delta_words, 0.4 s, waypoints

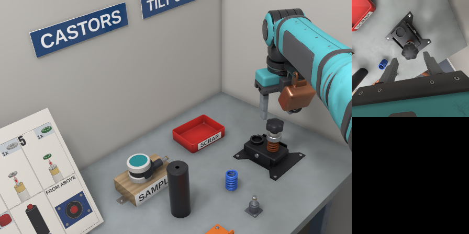R 223 564 842, 0 100 0, 96 0 27, 62. Camera 722, -4 56 83, 100 7 0

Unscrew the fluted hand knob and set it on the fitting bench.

R down 46 away 3 close 2
